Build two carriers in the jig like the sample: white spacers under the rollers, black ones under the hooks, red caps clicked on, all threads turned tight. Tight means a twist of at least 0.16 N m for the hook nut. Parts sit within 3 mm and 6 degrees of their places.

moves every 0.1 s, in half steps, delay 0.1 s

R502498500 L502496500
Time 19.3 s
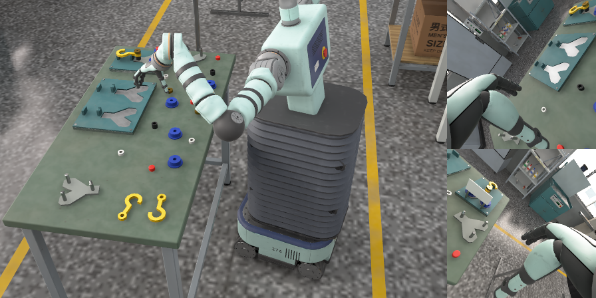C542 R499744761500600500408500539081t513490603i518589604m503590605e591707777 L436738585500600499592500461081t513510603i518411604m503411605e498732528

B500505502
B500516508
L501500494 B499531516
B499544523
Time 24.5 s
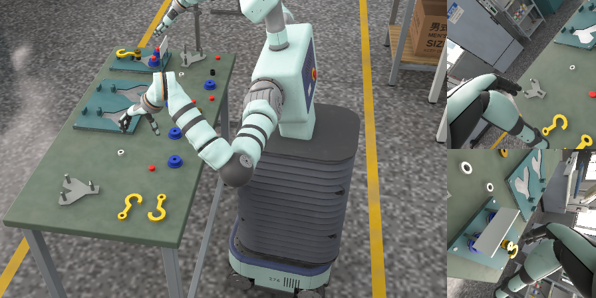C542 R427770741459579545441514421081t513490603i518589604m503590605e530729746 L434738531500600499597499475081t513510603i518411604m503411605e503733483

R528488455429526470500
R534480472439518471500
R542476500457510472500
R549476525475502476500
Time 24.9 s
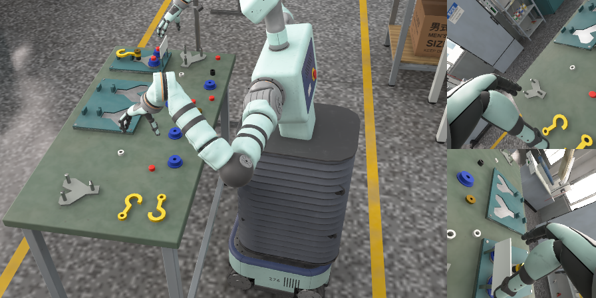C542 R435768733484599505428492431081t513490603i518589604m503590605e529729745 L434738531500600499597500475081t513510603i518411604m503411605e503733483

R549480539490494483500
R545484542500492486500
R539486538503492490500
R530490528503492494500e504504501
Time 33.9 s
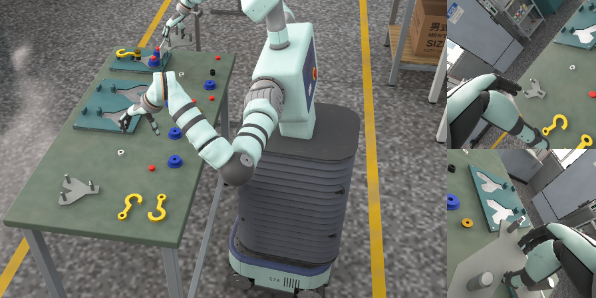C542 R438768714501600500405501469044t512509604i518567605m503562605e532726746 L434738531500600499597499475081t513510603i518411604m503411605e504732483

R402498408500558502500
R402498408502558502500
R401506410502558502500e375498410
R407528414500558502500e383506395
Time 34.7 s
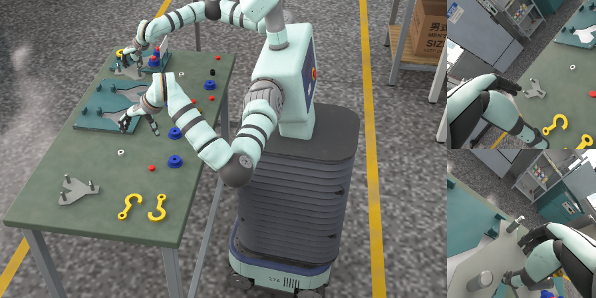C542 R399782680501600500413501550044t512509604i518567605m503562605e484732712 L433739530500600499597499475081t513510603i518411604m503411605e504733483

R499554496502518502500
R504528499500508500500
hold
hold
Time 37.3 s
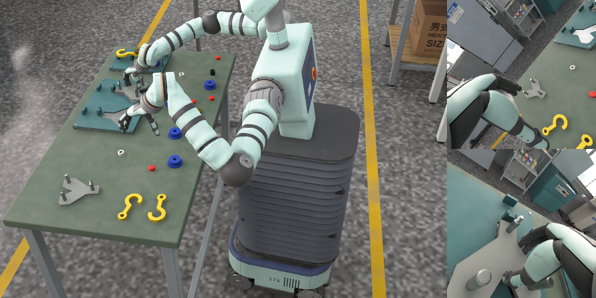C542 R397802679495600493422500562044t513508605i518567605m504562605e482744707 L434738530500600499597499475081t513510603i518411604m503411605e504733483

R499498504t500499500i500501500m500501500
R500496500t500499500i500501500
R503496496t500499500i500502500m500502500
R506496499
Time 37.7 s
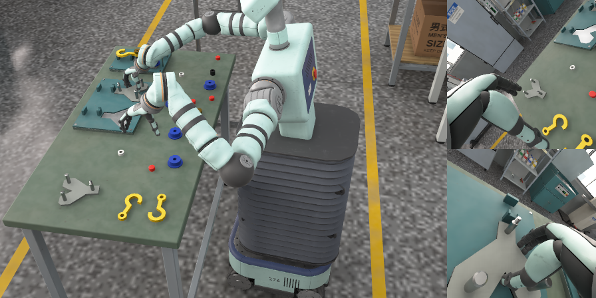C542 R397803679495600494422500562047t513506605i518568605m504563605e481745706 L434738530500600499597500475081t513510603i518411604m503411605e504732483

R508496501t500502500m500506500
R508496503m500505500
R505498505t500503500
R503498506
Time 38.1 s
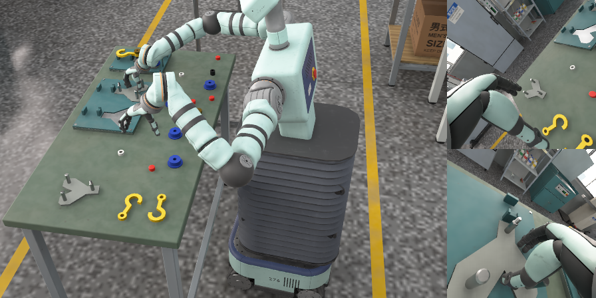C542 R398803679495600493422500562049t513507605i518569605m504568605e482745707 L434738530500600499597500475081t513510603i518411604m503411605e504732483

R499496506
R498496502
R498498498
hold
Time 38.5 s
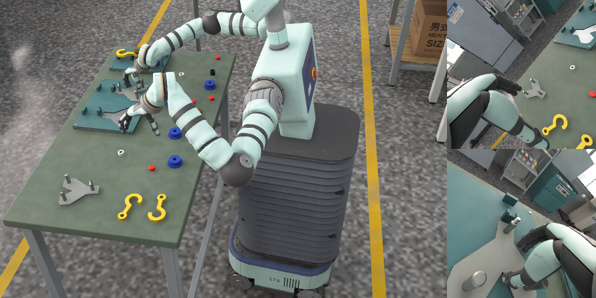C542 R397803679495600493422500562048t512508605i518569605m504569605e482745706 L434738530500600499597500475081t513510603i518411604m503411605e504732483

R504496499
Rt501501500
hold
R504498503
hold
R504494503
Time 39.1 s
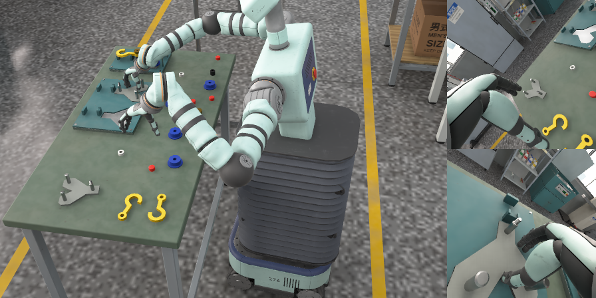C542 R397803679495600493422500562048t513509605i518569605m504569605e481745706 L434738530500600499597500475081t513510603i518411604m503411605e504732483

R502478502
R502456500500498502500t499500500
R504436501500496500500
R509426505500492500500t500503500i500497500m500498500e504458517
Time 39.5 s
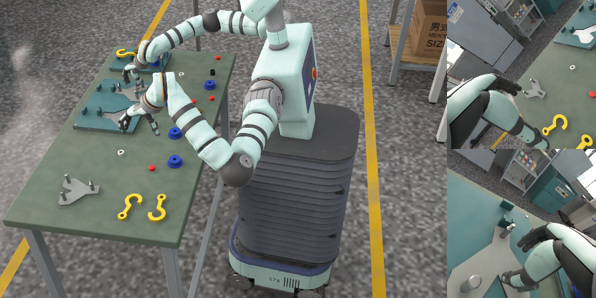C542 R397797679494600493421499562048t513509605i518569605m504569605e482743707 L434738531500600499597499475081t513510603i518411604m503411605e504732483

R527434522500480500500t500505500i500495500m500495500
R543452542502466498500t500505500i500495500
R553472552503450496500t500505500i500496500m500496500
R559484557503440496500t500503500i500498500m500499500
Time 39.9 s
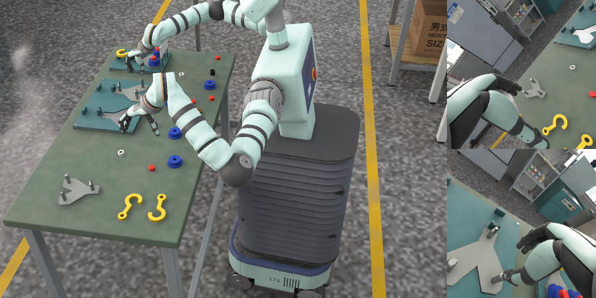C542 R404784685496600494411499545039t513513605i518565605m504565605e487735717 L434738530500600500597500475081t513510603i518411604m503411605e504733483

R561492557504436499500t500508499i500494500m500498500
R559498555504434499500t500501500i500499500m500499500
R559504557504432499500t500507499i500495499m500497500
R559512557504434501500t500498500i500502500m499500500
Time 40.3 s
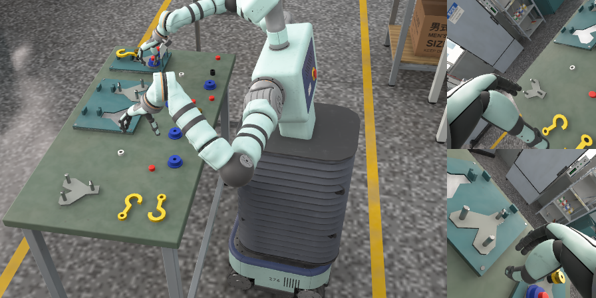C542 R416783697500600497400500498031t513518604i518561605m504563605e503734733 L434738531500600500597500475081t513510603i518411604m503411605e504733483

R553524552504440501500
R546536545504448501500m500501500
R532540529502462500500
R516534514500478500500
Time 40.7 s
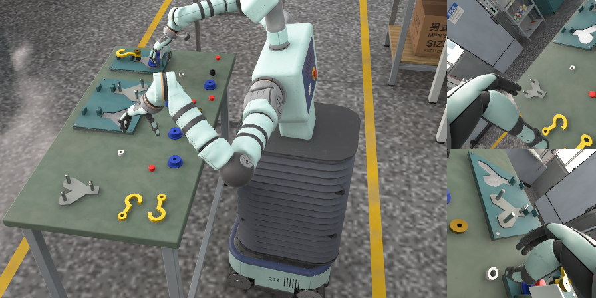C542 R427790707500600500410500457033t513517604i518562605m503563605e516737741 L434738531500600499597500475081t513510603i518411604m503411605e504733483

R505520505500490500500
hold
hold
hold
hold
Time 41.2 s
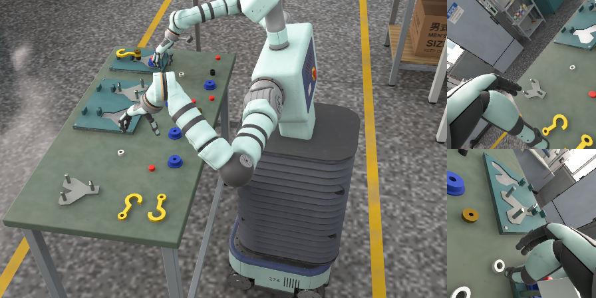C542 R428794708500600500413500450033t513517604i518562605m504563605e517741741 L434738531500600499597500475081t513510603i518411604m503411605e504733483

hold
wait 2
R502512498
R502530500
R502540500
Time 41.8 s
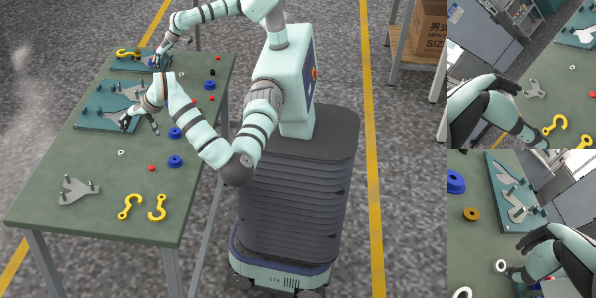C542 R428796708500600500413500450033t513517604i518562605m504563605e517741741 L434738531500600499597500475081t513510603i518411604m503411605e504733483

R502544500t500503500i500497500m500498500
R502538500t500505500i500495500m500496500
R502530500i500495500m500496500
R502514500t500504500i500495500m500496500
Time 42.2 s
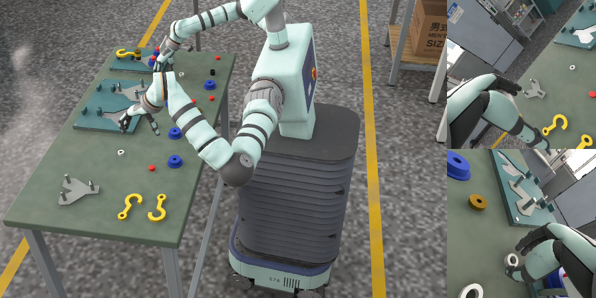C542 R428806708500600500413500450027t513520604i518559605m504560605e517746740 L434738531500600499597500475081t513510603i518411604m503411605e504733483

R502502500t500503500i500495500m500496500
Rt500503500i500495500m500496500
Rt500503500i500495500m500496500
Rt500499500i500499500m500496500
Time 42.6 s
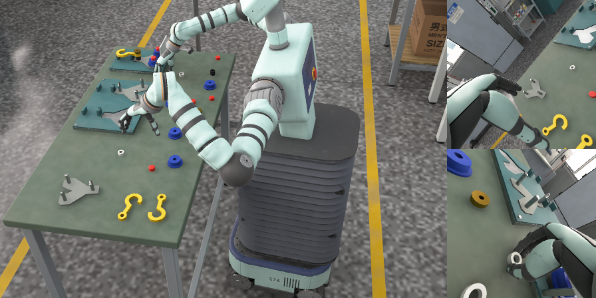C542 R428807708500600500413500450019t513523604i518554606m504555605e516747740 L434738531500600499597500475081t513510603i518411604m503411605e504733483

Rm500496500
Rm500495500
Rm500495500
Rm500495500
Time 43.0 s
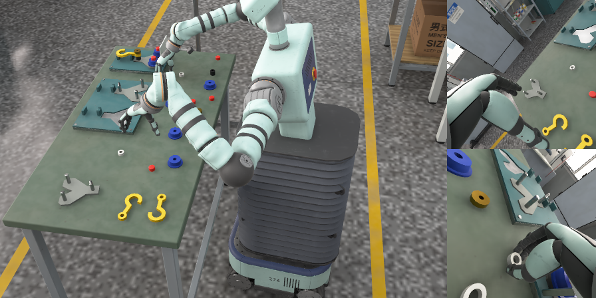C542 R428807708500600500413500450018t513521604i518553606m504550605e516747740 L434738531500600499597500475081t513510603i518411604m503411605e504733483

Rt500503500i500498500m500500499
Rt500508499i500495499m500500499
Rt500507499i500496499
Rt500506499i500496499m500498500
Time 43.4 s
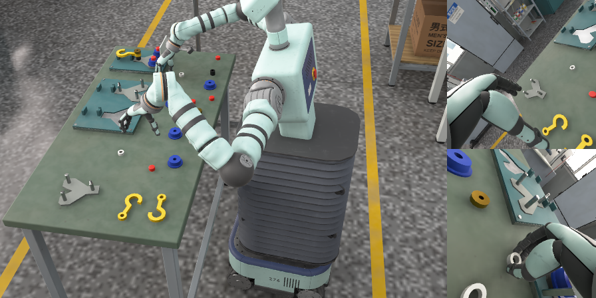C542 R428807708500600500413500450015t513523605i518552606m503550605e516747740 L434738531500600499597500475081t513510603i518411604m503411605e504733483

Rt500507498i500495498m500497499
Rt501508498
R502494500
R502480500i499495499
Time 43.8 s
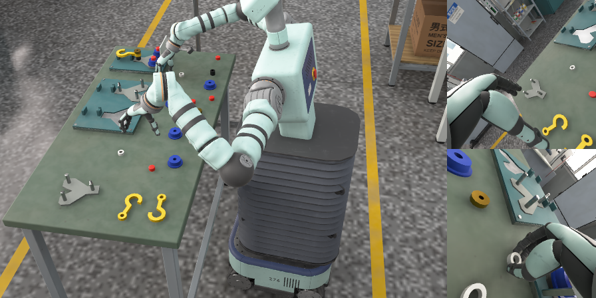C542 R428807708500600500413500450015t513523604i518552605m503549605e516747740 L434738531500600499597500475081t513510603i518411604m503411605e504733483

R502460500
R502432500e499462504
R499410494
R479412473
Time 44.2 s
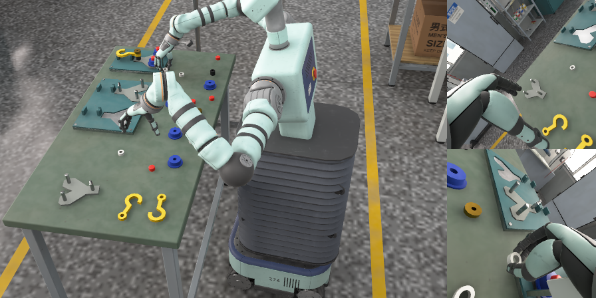C542 R428796708500600500413500450015t513523604i518552606m503549605e517743741 L434738531500600499597500475081t513510603i518411604m503411605e504732483

R457428446
R440456425
R431484416
R436506421t500509498i500494498m500497499
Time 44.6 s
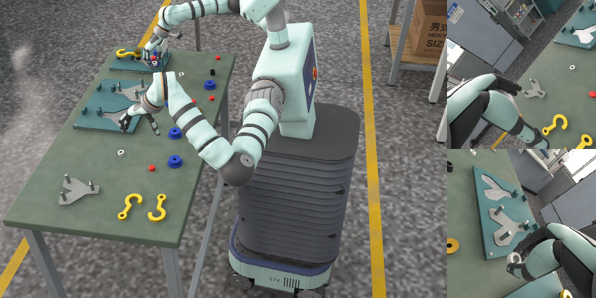C542 R417784695500600500413500450015t513523604i518552606m503549605e507737735 L434738531500600499597499475081t513510603i518411604m503411605e504732483

R446520434t500510498i500493498
R468526457t501511497i500492497
R487528480m501496498
R499518496t501509498i499494498m501497499
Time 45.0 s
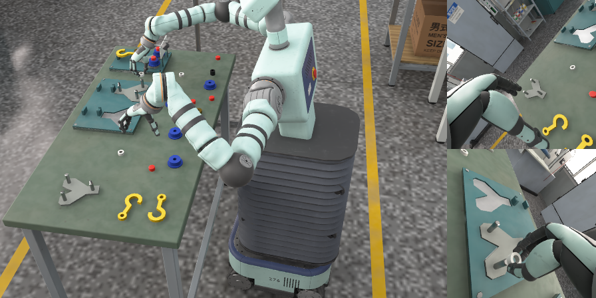C542 R407788683500600500413500450014t512524604i518551605m503549605e494741725 L434738530500600499597500475081t513510603i518411604m503411605e504732483

Rt501507498i499495498
hold
hold
R502500502i500495499m500498499
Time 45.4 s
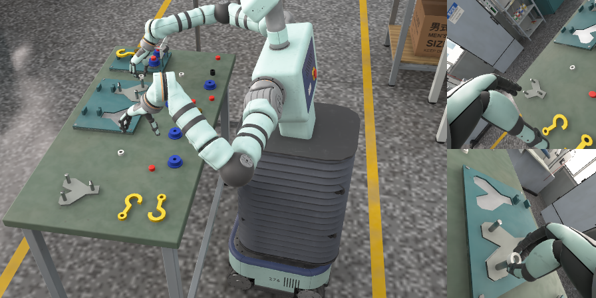C542 R406790683500600500413500450014t513523604i518551605m504549605e494742724 L434738531500600499597500475081t513510603i518411604m503411605e504732483

R503504505
R504510503
R504518503
R502526500
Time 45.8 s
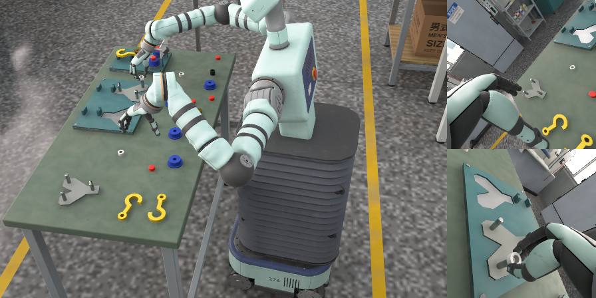C542 R406792683500600500413500450015t513523604i518552605m504549605e494743724 L434738530500600499597500475081t513510603i518411604m503411605e504732483

R502532500
R502536502
R504534503t501506499i499496499e497514494
R504520501t500502500i500499500m500499500
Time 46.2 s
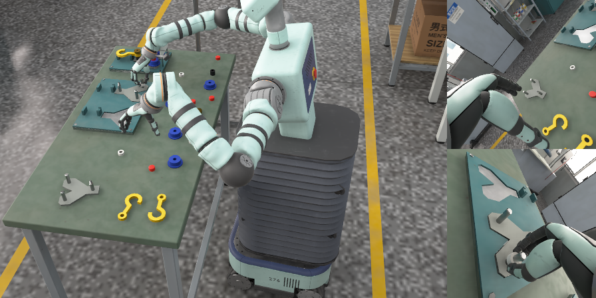C542 R406800683500600500413500450015t513523604i518552605m504549605e494747723 L434738530500600499597500475081t513510603i518411604m503411605e504732483

R502504500t500499500i500501500m500501500
Rt500499500i500501500m500502500
Rt500498500i500502500m500503500
Rt500498500i500503500m500503500
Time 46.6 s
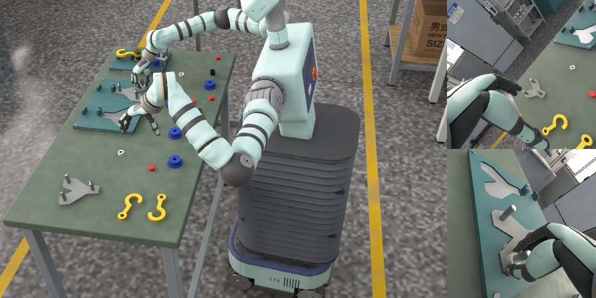C542 R406802683500600500413500450018t513521605i518553606m504551605e493748722 L434738530500600499597500475081t513510603i518411604m503411605e504732483

Rt500494500i500508500m500507500
Rt500492500i500510500m500509500
Rt500492500i500510500
Rt500498500
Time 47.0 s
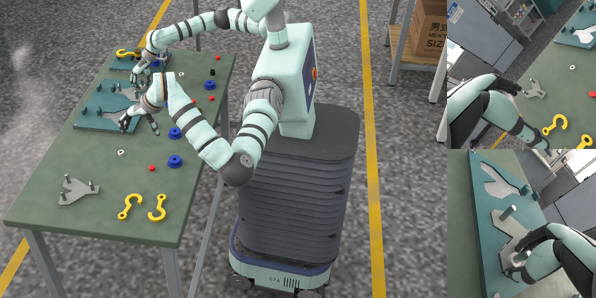C542 R406802683500600500413500450031t513515605i518560605m504559605e493748722 L434738530500600499597500475081t513510603i518411604m503411605e504732483

R504496501t500503500
R504476501i499502500
R504450503i499498500
R516424512i500497500
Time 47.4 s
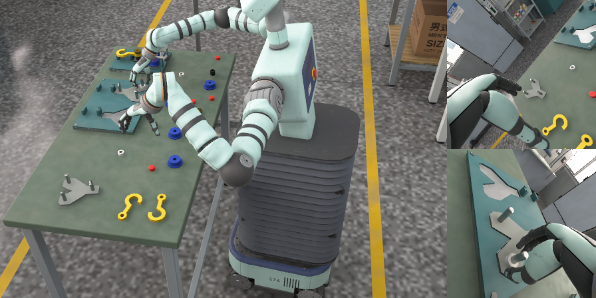C542 R406799683500600500413500450034t513517605i518565605m504561605e494747723 L434738531500600499597499475081t513510603i518411604m503411605e504732483

R537412527500502500500t500499500i500498500m500502500
R570434550500504500500
R597466572500506500500
R608488581498510498500
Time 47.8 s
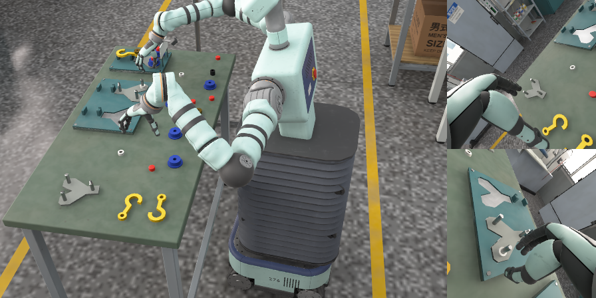C542 R417784691499600501412499452034t513516605i517563605m504563605e502738731 L434738530500600500597499475081t513510603i518411604m503411605e504732483

R608502581498512498500
R601522574500510498500
R586538562500508498500
R557544540498506498500
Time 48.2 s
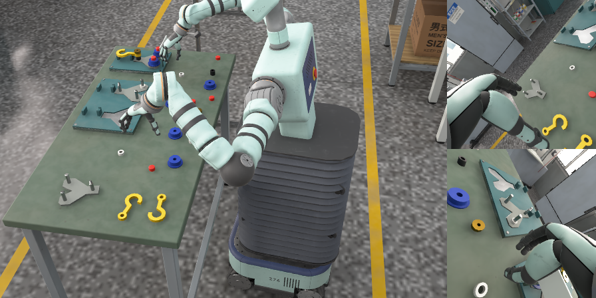C542 R439787708499600501409499459034t513516605i517563605m504563605e525733744 L434738531500600499597500475081t513510603i518411604m503411605e504732483

R528540520498504498500
R509524507
hold
hold
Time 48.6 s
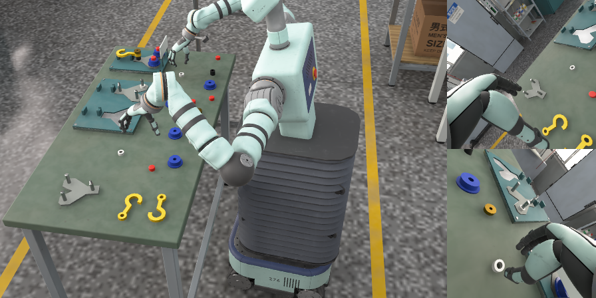C542 R444794712500600500408500462034t513516605i517563605m504563605e533733746 L434738531500600499597499475081t513510603i518411604m503411605e504732483

hold
R504512501
R504530501e494510499
R502540500
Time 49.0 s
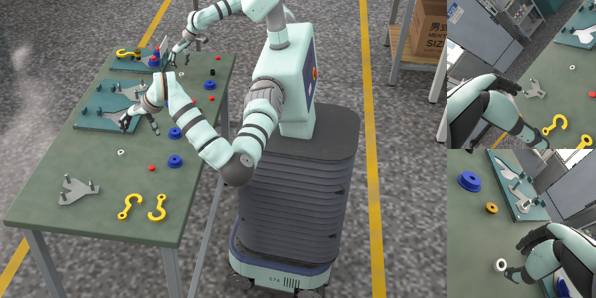C542 R445797712500600500408500462034t513516605i517563605m504563605e533734746 L434738531500600499597500475081t513510603i518411604m503411605e504732483

R502542500t500503500i500497500m500497500
R502536500t500505500i500495500m500495500
R502528500t500505500i500495500m500495500
R502514500t500505500i500495500m500495500
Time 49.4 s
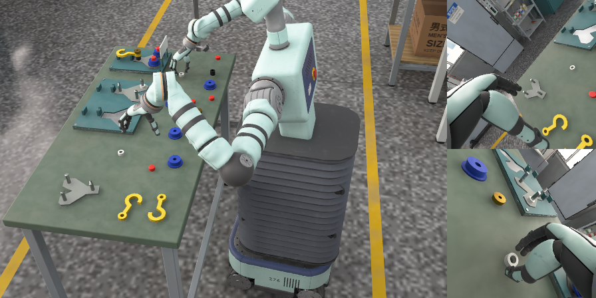C542 R445805712500600500408500462027t513519605i517559605m504559605e531738746 L434738531500600499597500475081t513510603i518411604m503411605e504732483

Rt500504500i500495500m500495500
Rt500504500i500495500m500495500
Rt500504500i500495500m500495500
Rt500499500i500499500m500495500
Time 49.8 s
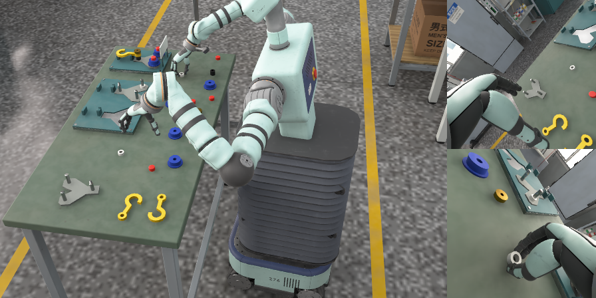C542 R445807712500600500408500462018t513523605i517554606m504553605e531739746 L434738531500600499597500475081t513510603i518411604m503411605e504732483

Rm500495500
Rt500504499i500497499m500499499
Rt500509498i500494498m500499498
R502494498m500500499
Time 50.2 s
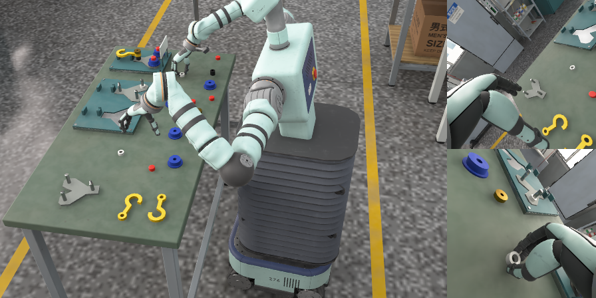C542 R445807712500600500408500462016t513523605i518553605m504550605e531739746 L434738531500600499597500475081t513510603i518411604m503411605e504732483

R502478498t501506499i500495499
R502458500t501507499i500494499m500499500
R502430500t502508498
R497408494i499493498m500498499
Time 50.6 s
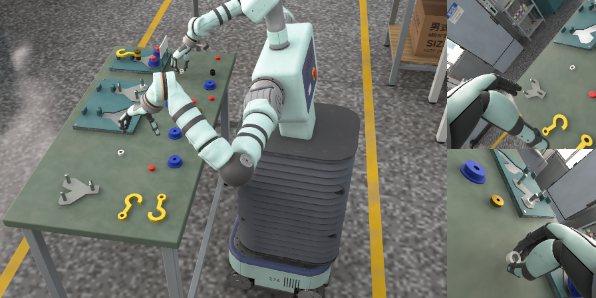C542 R445801712500600500408500462014t512524605i518553606m504550605e532737746 L434738531500600499597500475081t513510603i518411604m503411605e504732483

R474414468
R450434439t501509498
R432462420i500492498
R423484413
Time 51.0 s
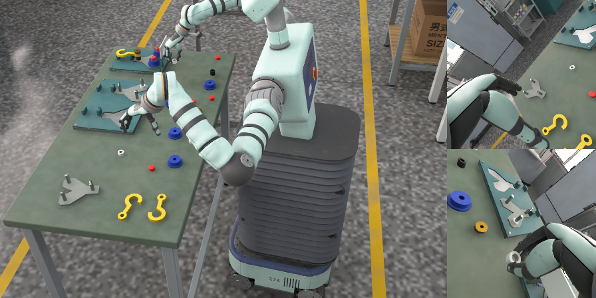C542 R437784703500600500408500462014t513525605i517553606m504550604e526732744 L434738531500600499597500475081t513510603i518411604m503411605e504732483

R424494409t501510497i500491497
R424496409t501511497e401512440
R424498409
R426502409t502511497
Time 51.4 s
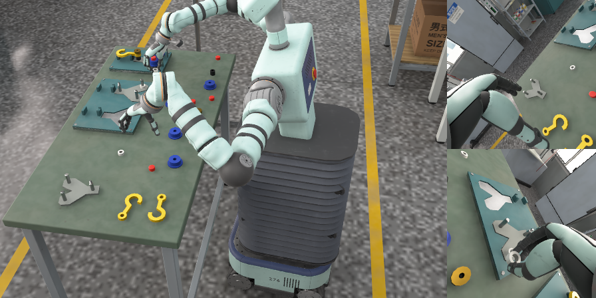C542 R419784683501600500408501462014t512525604i518552606m504550604e505735734 L434738531500600499597500475081t513510603i518411604m503411605e504732483

R433512416
R441522429
R462526456
R483526479
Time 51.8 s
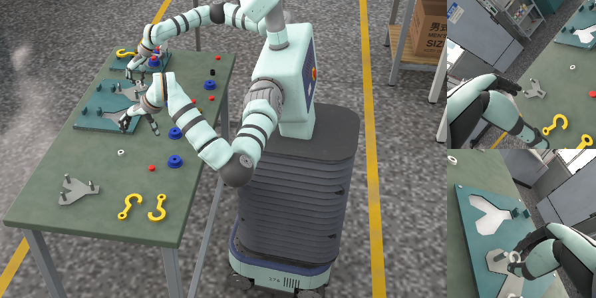C542 R405787665501600500408501462014t512525604i518552606m504550604e488739718 L434738530500600499597499475081t513510603i518411604m503411605e504732483

R497516494
hold
hold
hold
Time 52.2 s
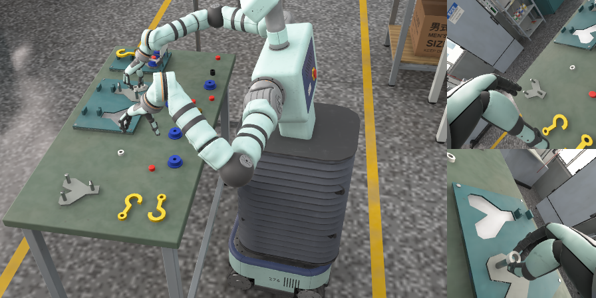C542 R403790664500600500408500462014t512525604i518552606m504550604e486741714 L434738531500600499597500475081t513510603i518411604m503411605e504732483

R499500504496500497500
R499504506491500495500
R501510504
R502516502
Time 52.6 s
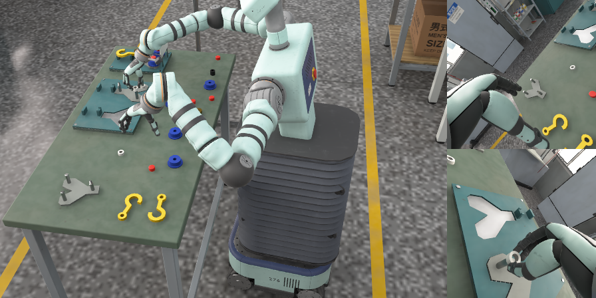C542 R403791664503600496408501462014t512525604i518552606m504550604e486742714 L434738530500600500597500475081t513510603i518411604m503411605e504733483

R502524500500500500500
R504532501
R504536501
R502534500t502508498i499493498m500499500
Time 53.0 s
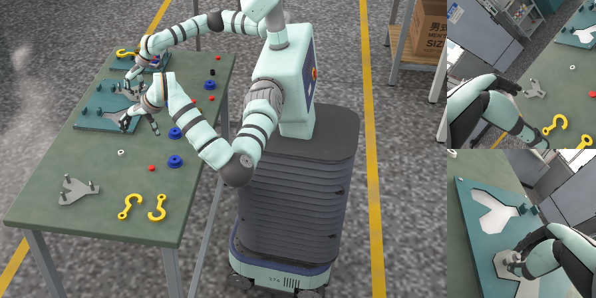C542 R403798664503600496408501462014t513525604i518552606m504550604e486746714 L434738530500600499597500475081t513510603i518411604m503411605e504733483

R502520502t501503499i500498499
R502504502t500499500i500501500m500501500
R504498501t500499500i500501500m500502500
Rt500498500i500502500m500503500
